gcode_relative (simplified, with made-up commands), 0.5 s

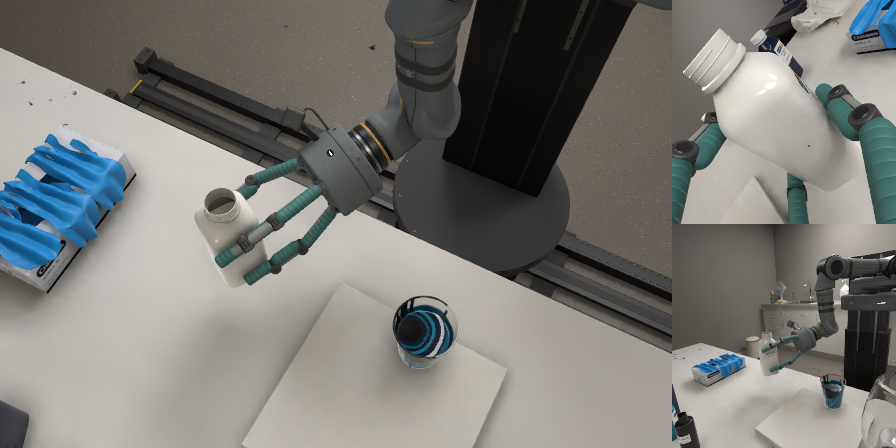R 646 -195 146, 84 -47 -27, -48 -88 2, 86. Camera 874 93 835, -41 -24 -88, -47 88 -2

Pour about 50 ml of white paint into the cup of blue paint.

G91 G1 X-11.7 Y42.8 Z2.3 A-10.6 B5.5 C12.7 S81.7
